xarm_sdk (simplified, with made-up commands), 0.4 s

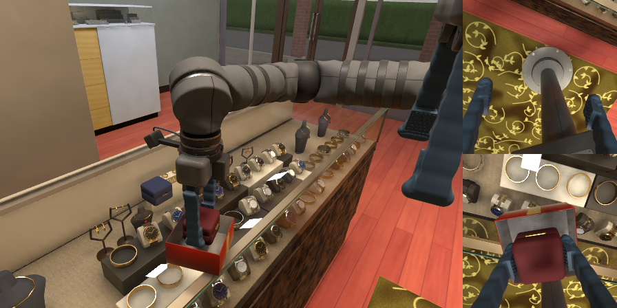R 564 -197 62, 0 0 -100, -31 -95 0, 54. L 339 -33 302, 0 0 -100, -49 -87 0, 124. Camera 545 207 426, -6 -88 -47, -100 5 4
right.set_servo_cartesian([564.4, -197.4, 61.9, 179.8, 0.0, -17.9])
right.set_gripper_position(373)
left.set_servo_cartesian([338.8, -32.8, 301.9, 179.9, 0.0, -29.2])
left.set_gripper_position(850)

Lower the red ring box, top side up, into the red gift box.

right.set_servo_cartesian([564.3, -197.4, 24.9, 179.9, -0.1, -17.9])
right.set_gripper_position(333)
left.set_servo_cartesian([338.8, -32.9, 301.9, 179.9, 0.0, -29.2])
